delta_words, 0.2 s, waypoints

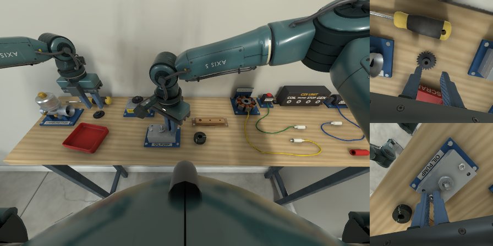R -43 379 297, 0 100 0, -81 0 59, 9. L -341 375 404, 1 100 -1, 100 -1 -1, 34. Base. Head 0 50. Camera 1335, 0 77 64, 100 0 0

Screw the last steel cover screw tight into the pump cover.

R right 0 ccw 1 open 10 L left 1 tipaway 0 B501500499
